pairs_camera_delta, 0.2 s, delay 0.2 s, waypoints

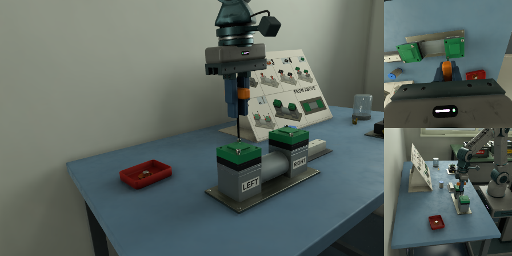R 89 -35 523, 8 96 27, -84 21 -50, 15. Base. Camera 275, -6 -96 -26

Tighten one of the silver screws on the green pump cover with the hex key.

position x=+1 y=+7 z=+2 rotation rx=-0.8 ry=-7.6 rz=-1.9 grip=-15 | base forward=+0 left=+0 turn_left=+0.0
